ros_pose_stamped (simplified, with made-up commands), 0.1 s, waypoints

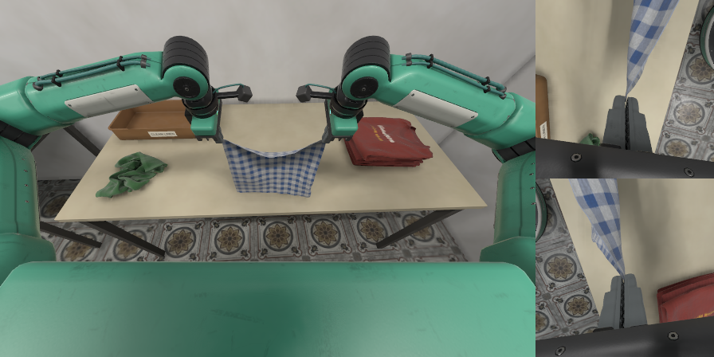R 504 -163 1145, 27 -1 -96, 96 0 27, 1. L 505 137 1143, 26 0 -96, -96 0 -26, 1. Base. Head 0 55. Camera 127 0 1486, 57 0 -82, 0 -100 0
right_pose: {position: {x: 0.5037, y: -0.1635, z: 1.1445}, orientation: {x: 0.700, y: 0.701, z: 0.093, w: 0.099}}
right_gripper: {position: 0.0014}
left_pose: {position: {x: 0.5045, y: 0.1372, z: 1.1435}, orientation: {x: -0.700, y: 0.702, z: -0.093, w: 0.095}}
left_gripper: {position: 0.0015}
base: {forward: 0.0000, left: 0.0000, turn_left: 0.000}
head: {pan: 0.001, tilt: 0.958}

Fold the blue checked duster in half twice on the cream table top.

right_pose: {position: {x: 0.5027, y: -0.1636, z: 1.1519}, orientation: {x: 0.700, y: 0.701, z: 0.093, w: 0.098}}
right_gripper: {position: 0.0000}
left_pose: {position: {x: 0.5030, y: 0.1370, z: 1.1501}, orientation: {x: -0.700, y: 0.702, z: -0.092, w: 0.095}}
left_gripper: {position: 0.0002}
